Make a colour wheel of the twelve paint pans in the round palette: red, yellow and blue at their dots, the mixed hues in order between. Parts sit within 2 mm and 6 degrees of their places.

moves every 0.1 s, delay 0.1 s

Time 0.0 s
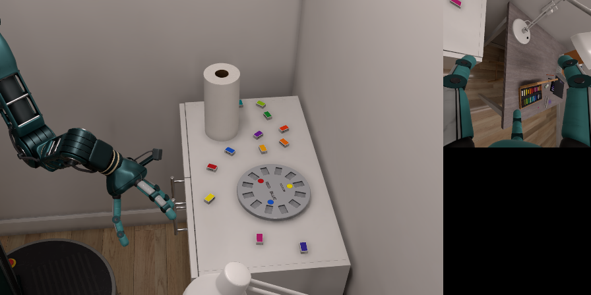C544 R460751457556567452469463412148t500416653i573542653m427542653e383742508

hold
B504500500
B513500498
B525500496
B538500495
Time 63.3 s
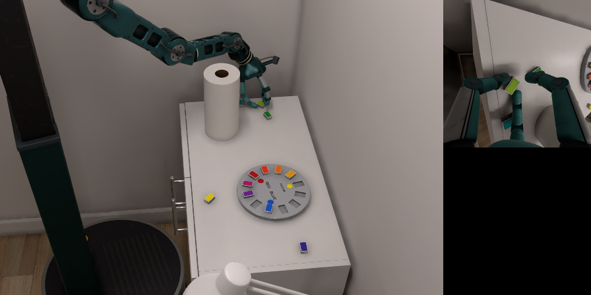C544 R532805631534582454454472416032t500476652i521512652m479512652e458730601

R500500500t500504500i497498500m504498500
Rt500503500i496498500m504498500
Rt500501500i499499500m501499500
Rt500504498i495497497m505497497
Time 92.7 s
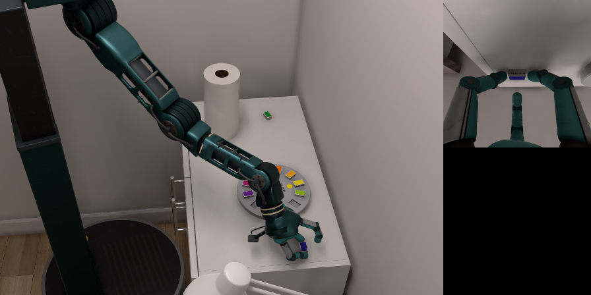C544 R555805480563578505532468589043t500471652i526515653m474515652e471736527

R500501500t500503500i497498500m502499500
Rt500505500i495497500m504498500
hold
Rm504498500
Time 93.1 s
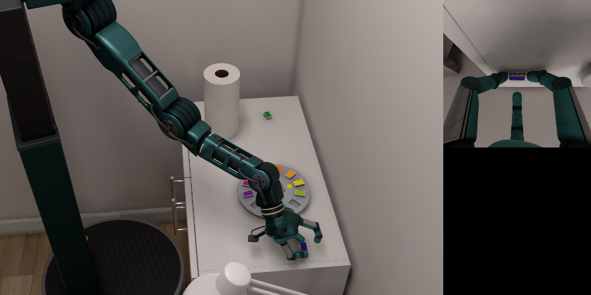C544 R555805481563578505532468589038t500473652i524514653m475514652e471736527

Ri497498498m501499499
Rt500505498i493496497m505497498
Rt500507497i491495496m506497497
Rt500505498i495497498m503499499
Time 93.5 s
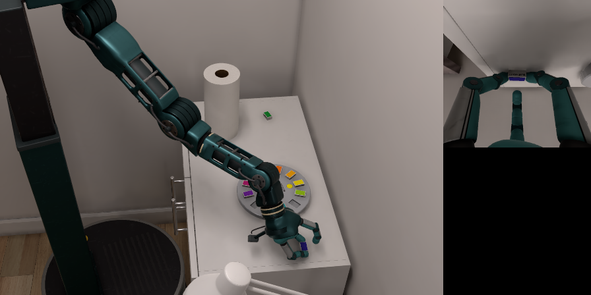C544 R555805481563578505532468589032t500475652i521512652m480512651e471736527

Rt500503499i496498499m499500501
hold
hold
R500491500
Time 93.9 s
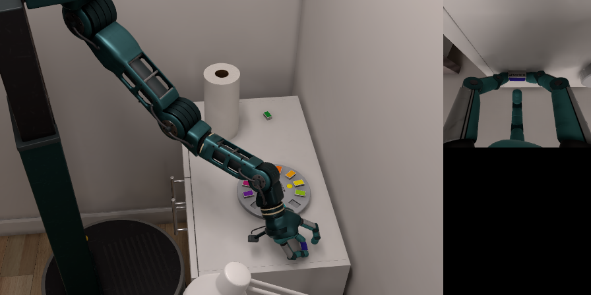C544 R555805481563578505532468589031t500475652i522513653m481511651e471736527

R499482501500501500500
R497480504500506501500
R495481509500511503500
R491481514500515503500
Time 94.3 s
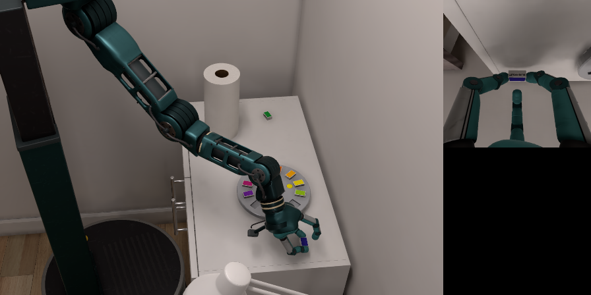C544 R554798481562578501538469587031t500475652i522513653m481511651e469740531

R488481518500518502500t500504499i495497498m501500500
R484486522500519502500t500505499i494496498m502499499
R480490525500519501500t500505498i493496497
R476496528500519500500t500506498i492495497m503498499
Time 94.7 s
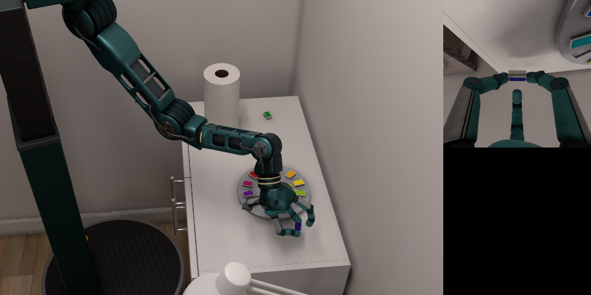C544 R550792488559580487557470576031t500476652i522512653m481511651e466745537

R473500530500519500500t500507497i491495496m503498498
R471504534499519500500m502499499
R469507536499518499500
R469510536499517499500t500506498i492495497
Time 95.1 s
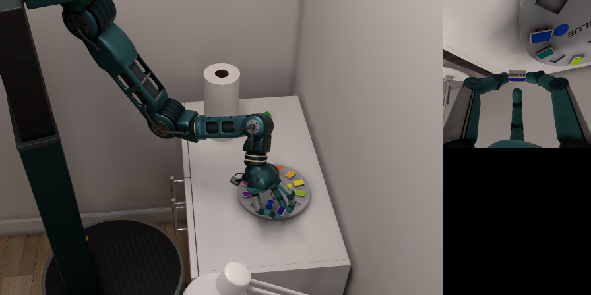C544 R538791500553580471576470558028t500476652i521512652m484509649e459753548

R471511532499516499500
R478511525499513499500
R486510516500509498500
R493507508500505499500t500505498i493496497m499501500
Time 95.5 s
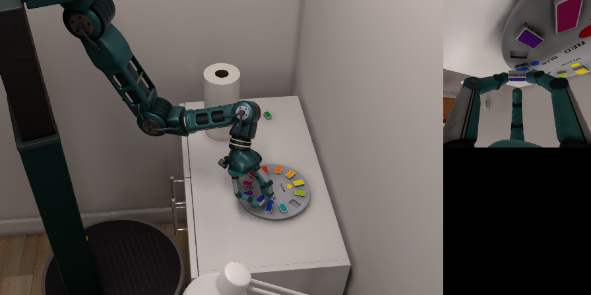C544 R525795514546578457587469538028t500476652i521512652m484509649e450759557

Rt500503499i496497499m496502502
Ri496497499
Ri496497499
R500500500501500500500
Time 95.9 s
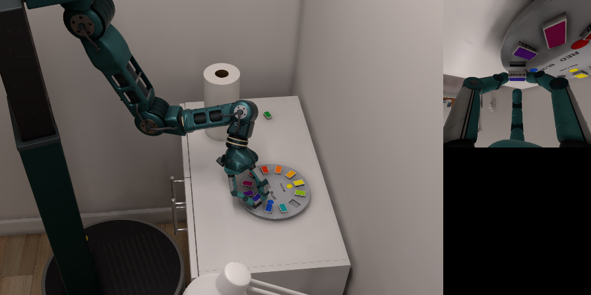C544 R524797515545577456588469535031t500476652i522513653m482511651e449759557

R500505500
R500510500
R500510500
R500507501t500502499i497498499
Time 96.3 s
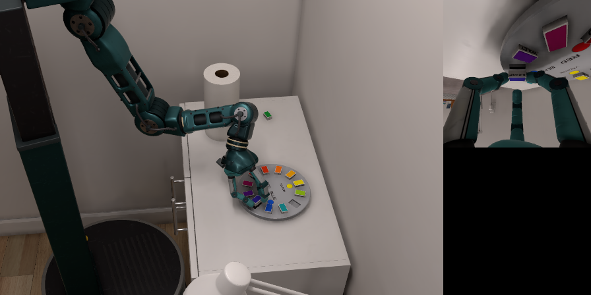C544 R524799515545578456588468535031t500476652i522513653m481511651e449760557

Rt500501500i499499500
R500501500t500499500i501500500
Rt500499500i501501500m499501500
Rt500498500i502501500m498501500
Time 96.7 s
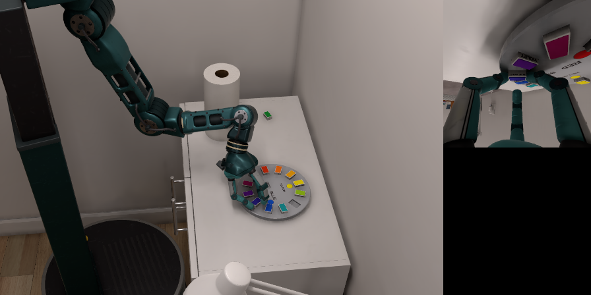C544 R524801515545578456588468535033t500474653i523513653m481511651e449760557

Rt500497500i502501500m497502500
Rt500496500i504502500m497502500
Rt500496500
Rt500496500i504502500
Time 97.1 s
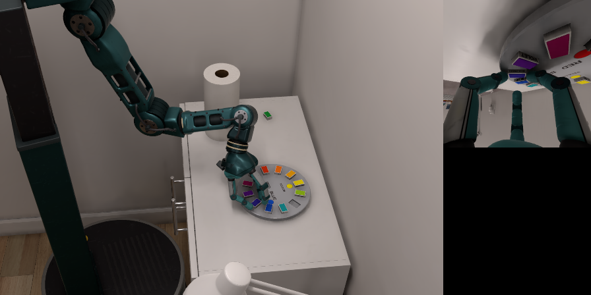C544 R524801515545578456588468535038t500472652i525514653m478513651e449760557

hold
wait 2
R500492500i502501500
R502483500t500500501i499499500m499501501
R515479500503502495500t500502500i496498499m501500500
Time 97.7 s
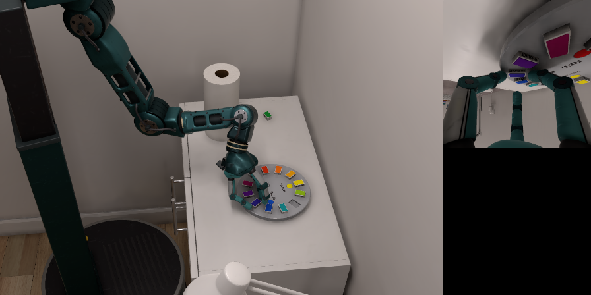C544 R524800515545578456588469535043t500469652i527516653m477513651e449760557

R529481502506505491500t500505498i491495497m505497498
R540484507509507489500t500501500i499499500m500500501
R546487515511508488500t500503499i497498499m503498499
R544489524512508488500t500500501i502501501m497502501
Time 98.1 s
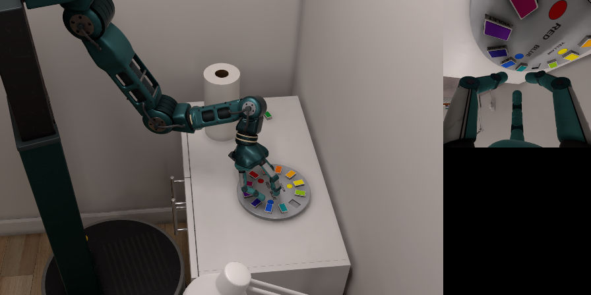C544 R535791517551576460586457527035t500472651i522512651m479512651e457755555

R538491532514508489500t500501500i498499500m501499500
R528493537515509490500t500499501i502501501m497502501
R520495539515510492500m498501501
R513497540516510494500
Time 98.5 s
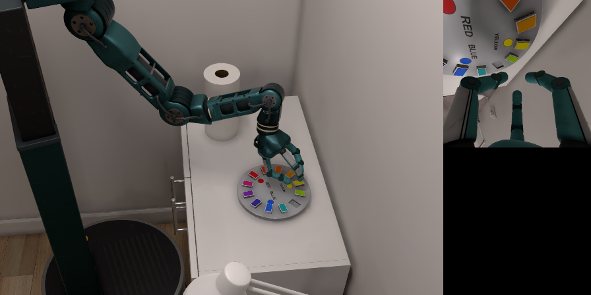C544 R551788530558574467580440506035t500473652i522513652m478513652e468749557

R509499541517509495500
R504500539517509497500
R501500538517509498500
R498500536517509500500
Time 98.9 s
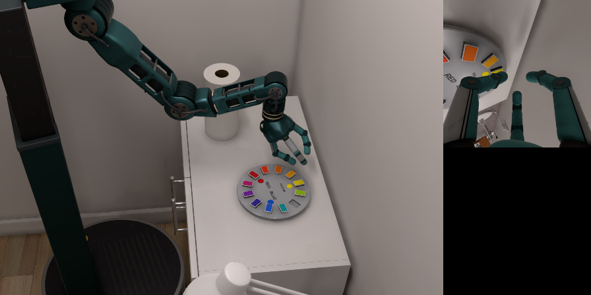C544 R555787549559578478574437476038t500472653i524514652m476514652e470747560

R496501535517510501500
R495501533517510502500
R494502531517509503500
R493502530517509503500
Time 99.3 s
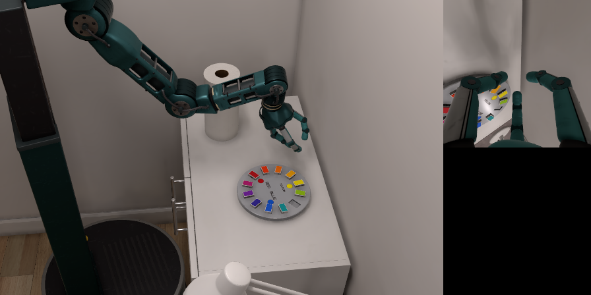C544 R553787564555583489570448451039t500472653i524514652m476514652e470747562

R493502529516510504500
R493502528516510505500
R493502527516509506500
R492503525516509507500
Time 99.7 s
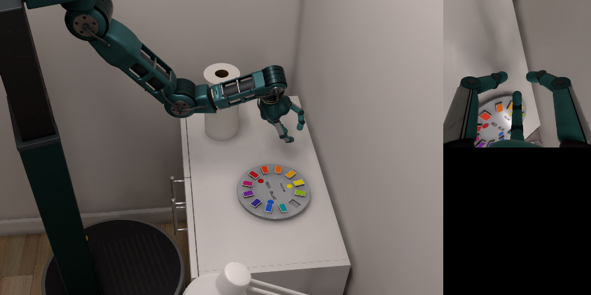C544 R550788577548588502564466431039t500472653i524514652m476514652e469748563

R492503524515510507500
R491504523515510508500
R491504522515509509500
R492503521514510509500
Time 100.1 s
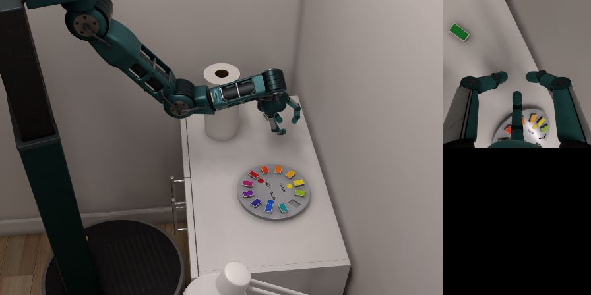C544 R547790587540591513556487418039t500472653i524514652m476514652e468748563

R493503521514510509500
R492504521514510510500
R492504519513510510500
R492504518513510510500
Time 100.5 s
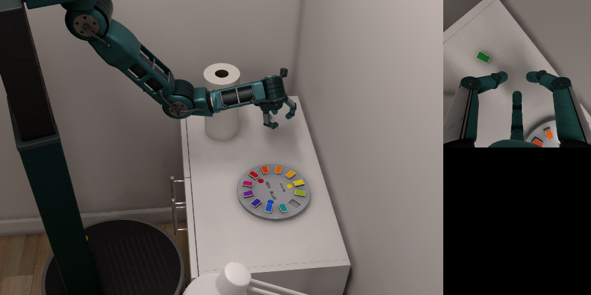C544 R543791596530592527543512411039t500472653i524514652m476514652e467749563

R493505518513509511500
R493505518512509512500
R493505517511510512500
R493506516511510512500
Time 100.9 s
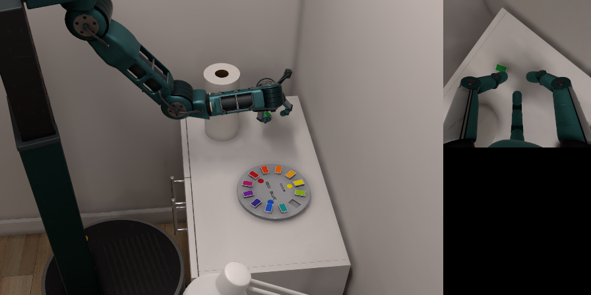C544 R539793605518589541524537410039t500472653i524514652m476514652e466750564

R494507515511509513500
R496507513510509512500
R497507511509508511500
R498507508507506510500
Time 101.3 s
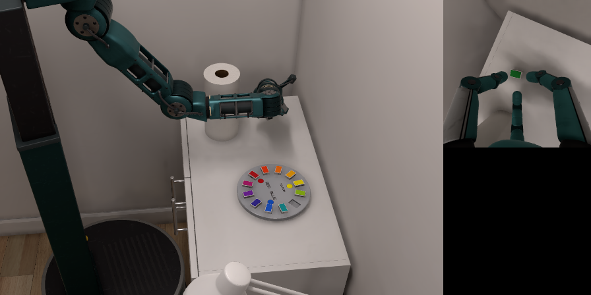C544 R536796612509585553503553415039t500472653i524514652m476514652e466750564

R499505505505505507500
R500503502502503503500
hold
R500499500500500500500
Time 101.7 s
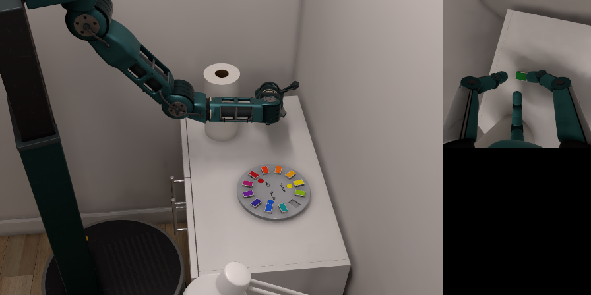C544 R536798614504582557494557418039t500472653i524514652m476514652e467749564

hold
R500501501
R501510506
R501518512500501500500
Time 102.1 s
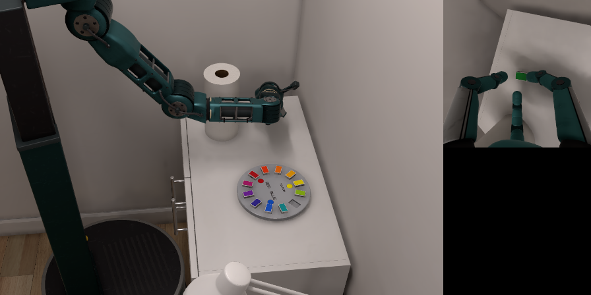C544 R536798614504582557494557418039t500472653i524514652m476514652e468749564

R501518512
R501513509
R500507505
hold
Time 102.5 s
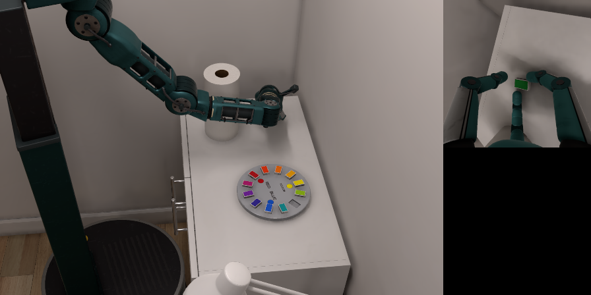C544 R536805618505582557493558419039t500472653i524514652m476514652e469747566

R500501500
Rt500503500i498499500m502499500
Rt500509500i496498500m504498500
Rt500505500
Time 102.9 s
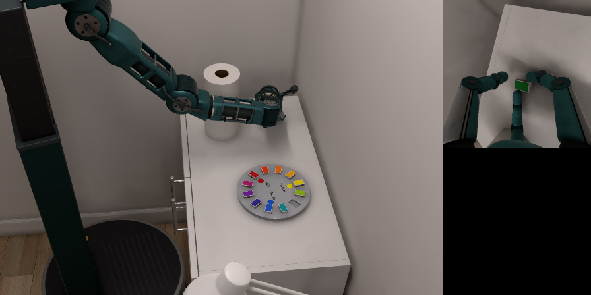C544 R536805619505582557493558419036t500474653i523513652m478513652e470747566

Rt500505500i496498500m504498500
Rt500504500i496498500m504498500
Ri496498500m504498500
Ri499499500m501499500
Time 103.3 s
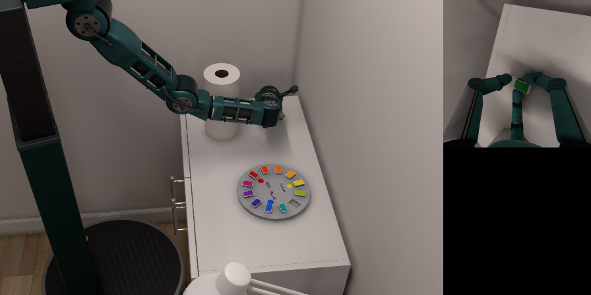C544 R536805619505582557493557418023t500482653i518510652m482510652e470747566

Rt500504498i495497498m505497498
Rt500505497i492496496m508496496
hold
Rt500504499i492496497m508496497
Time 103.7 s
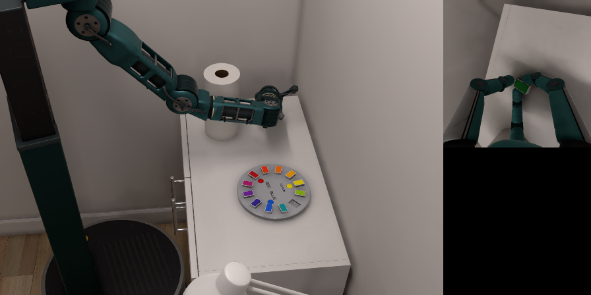C544 R536805619505582557493557418017t500486650i516509652m484509652e470747566

Rm507496497
hold
R500498500t500494503i499500501m500500501
R500491500
R499484498
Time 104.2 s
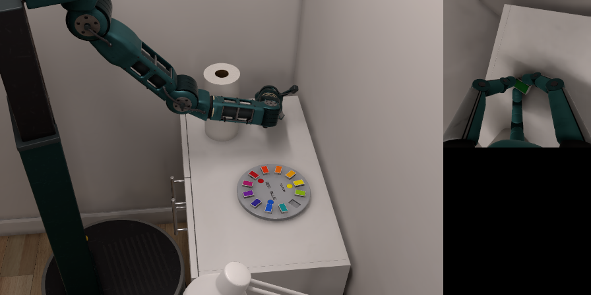C544 R536805619505582557493558419017t500488651i517510652m484509652e470747566

R496482485m502499499
R492484470t500499500i497499499
R488487457m503498499
R486490450i497498499
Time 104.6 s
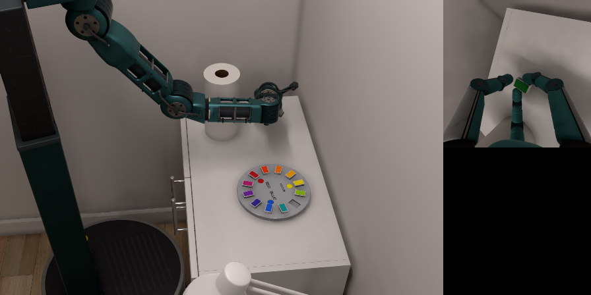C544 R534797610505582557493557418021t500482653i517510653m483510653e463752561

R483493448m503498499
R480496449500499500500
R474502452i496498498
R470508455m504498499
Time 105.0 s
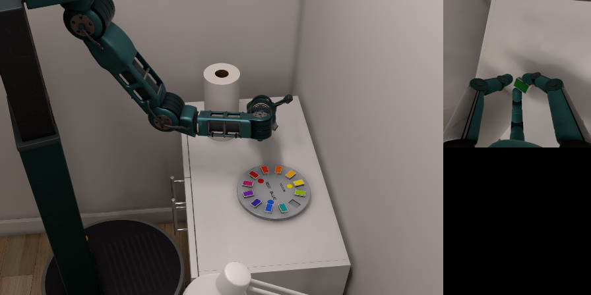C544 R528795591505582557493558418021t500482653i517510653m483510653e458755555

R470511459
R473511463i496498498m504498498
R480511471m504497498
R486510479
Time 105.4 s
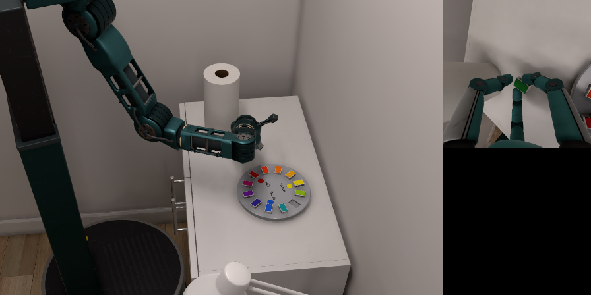C544 R515799573505582557494558419021t500482653i516509653m483510653e450758549

R493506489m505497498
R498502496i496497498
Rm505497497
Ri495497498
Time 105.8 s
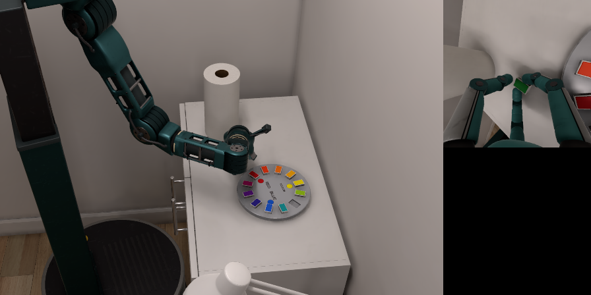C544 R512801567505582557494558418020t500482653i516509653m484509653e448759547

R500501501
R500506500
R500510500
R500509500
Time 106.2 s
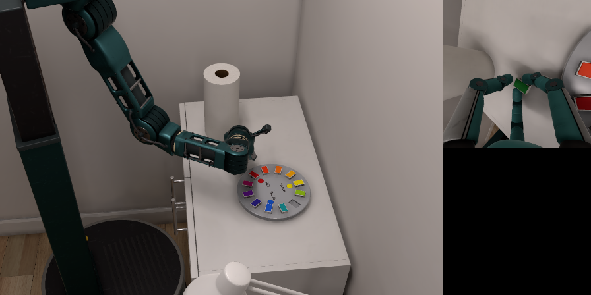C544 R512803567505582557494557418020t500482653i516509653m484509652e448758547

R500506500t500497500i497498498m503499498
R500503500t500494500i501501498m499501498
Rt500494500i502501498m498501498
Ri502501499m497502499
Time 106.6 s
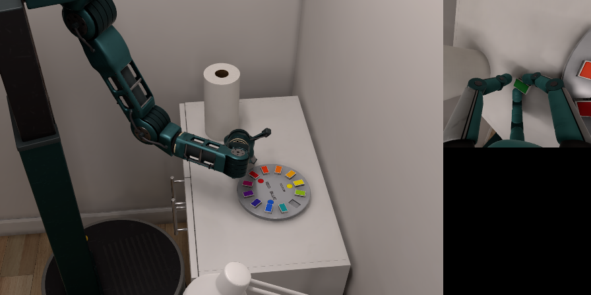C544 R512805567505582557494557418024t500478653i517510652m483510651e449758547

Ri502501500
Ri503502501m497502501
hold
Ri502501501m499501501
hold
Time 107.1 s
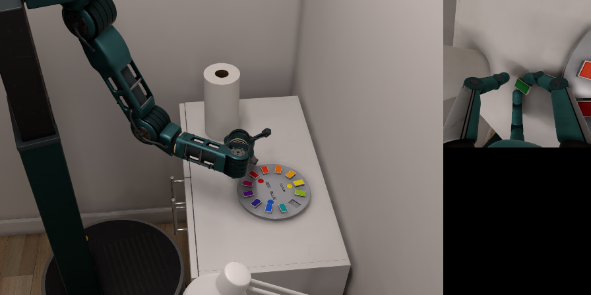C544 R512805567505582557494557418032t500476653i521512652m479512652e449758547

Rm500500501
hold
R500499500
R500491500
R500484500499501500500t500497500i502501500m497501500
R500484500497505500500t500494500i505503500m495503500
R499488501495510500500m495503500
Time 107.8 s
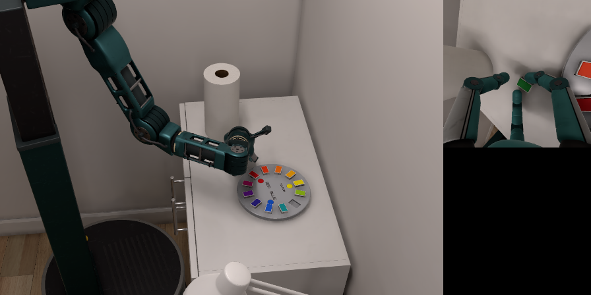C544 R512801567506583556493556418035t500474653i522513652m478513653e447759548

R498490501493514500500
R499489501493516499500
R499488501494517499500
R499488501494518499500
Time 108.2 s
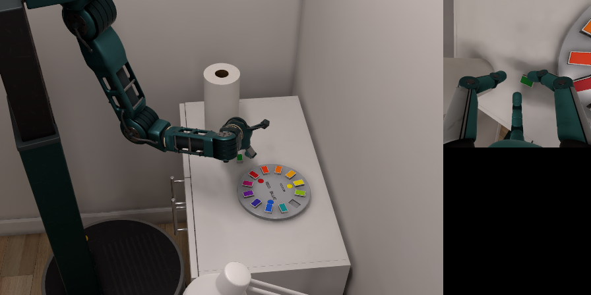C544 R512796567517587545475548416044t500470653i526515652m474515653e437763553

R499489500495518499500
R499489500496518499500
R499489500497518499500
R498488500498518499500
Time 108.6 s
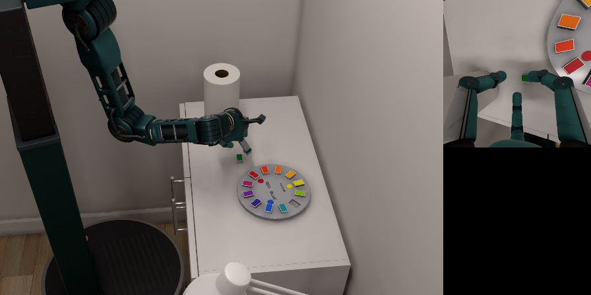C544 R512792566528590533454543422044t500470653i526515652m474515653e427766558

R498488500499518499500
R499487500499519500500
R499487499500519500500
R499487499501518501500
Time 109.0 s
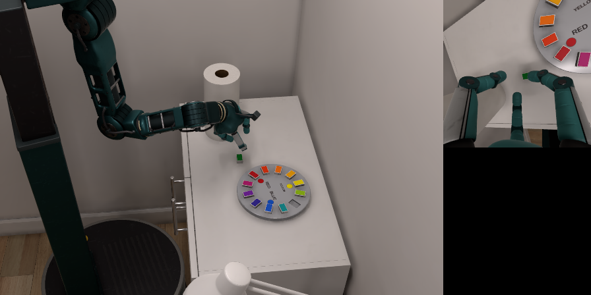C544 R511786566536590522434542437044t500470653i526515652m474515653e420766561

R498489499501518501500
R499491500502518502500
R499492499503517502500
R500492499504516502500
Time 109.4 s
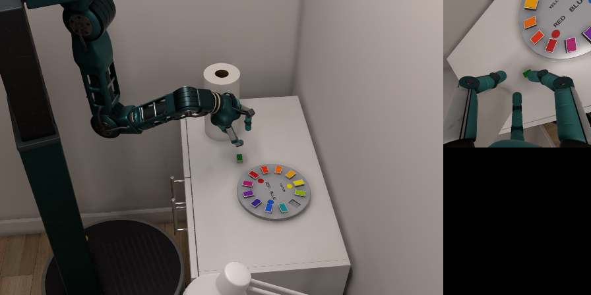C544 R511782565539591515419541458044t500470653i526515652m474515653e416766562

R500494499503513502500
R499496500502509501500
hold
hold
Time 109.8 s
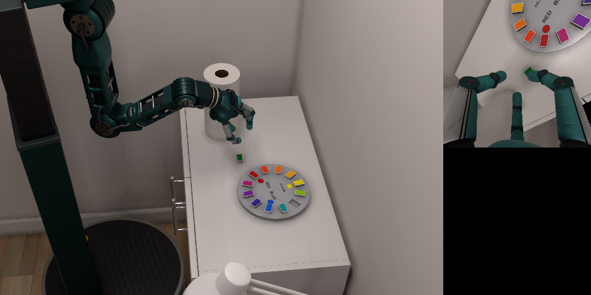C544 R511779565539591512413541473044t500470653i526515652m474515653e416766562

R501500500500500500500
hold
hold
R500505500e501505500
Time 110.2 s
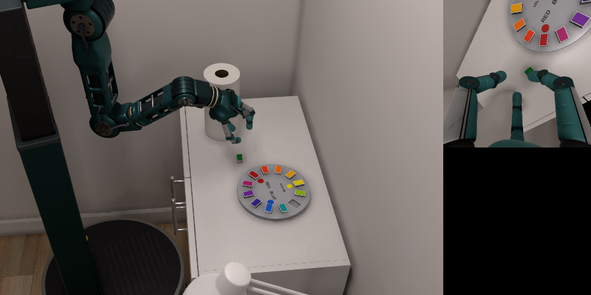C544 R511779565539591512413541474044t500470653i526515652m474515653e416766562

R499513500e501513500
R499521500e500520500
R500525500e499522500
R500526500e499522500
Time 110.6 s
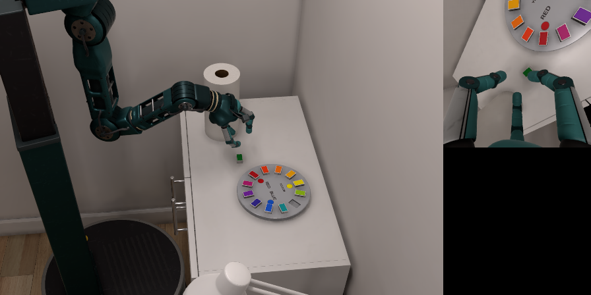C544 R511786565539591512413541474044t500470653i526515652m474515653e415774562

R500524500e499522500
R500521500e501522500
R500516500e504522499
Re504513499
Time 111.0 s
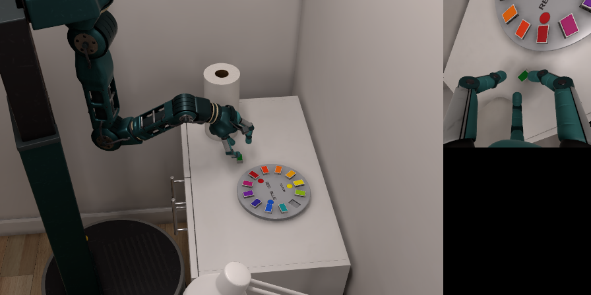C544 R511796565539591512413541474044t500470653i526515652m474515653e415783562

hold
hold
hold
hold
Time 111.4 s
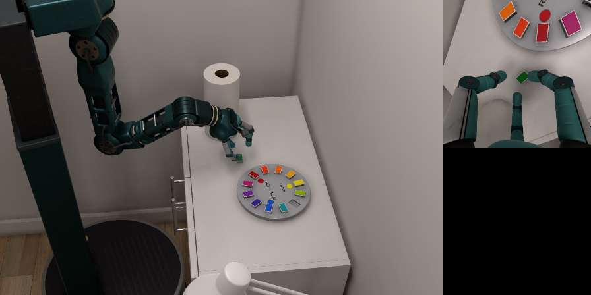C544 R511797565539591512413541474044t500470653i526515652m474515653e416784562

R504511501
R508520502
R509521503
R507515502
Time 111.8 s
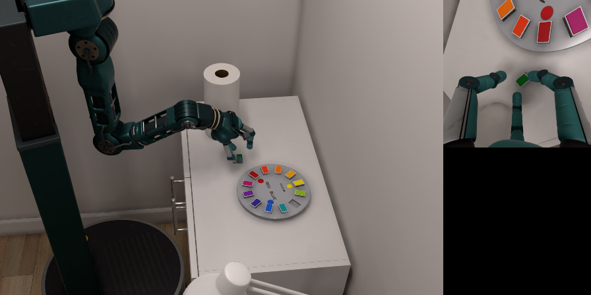C544 R513802566539591512413541474044t500470653i526515652m474515653e415784562

R504508501500500500500
hold
hold
Rt500503500i498499500m503498500
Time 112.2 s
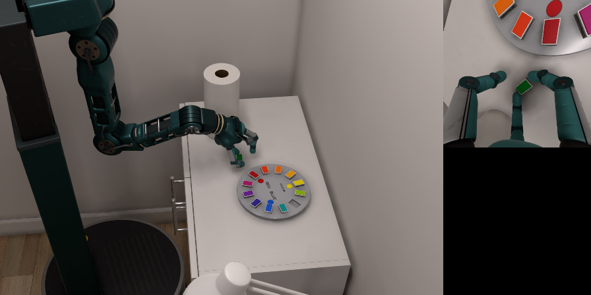C544 R514805566539591512412541474044t500470653i526515652m474515653e415784562

Rt500506500i496498500m505497500
hold
Rt500504500i496498500m503498500
Rt500502499i497498499m504498498
Rt500505497i493496497m508495496
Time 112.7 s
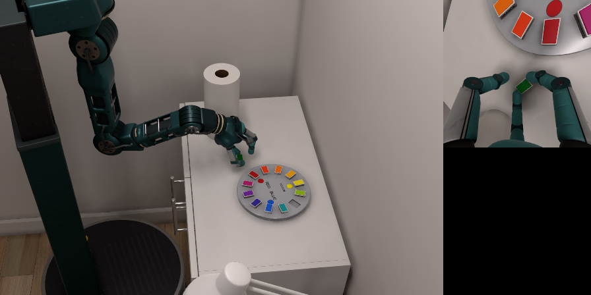C544 R514805566539591512412541474034t500476653i523513653m478513653e415784562

Rt500501500i498499500m502499500
Rt500499501i497499500
hold
Ri497498500
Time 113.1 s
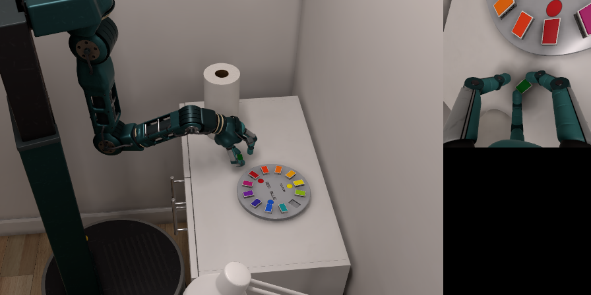C544 R514805566539591512412541474033t500477652i522513653m478513653e415784562

Rm503498499
Ri496498499
R500499500m504498499
R500492500
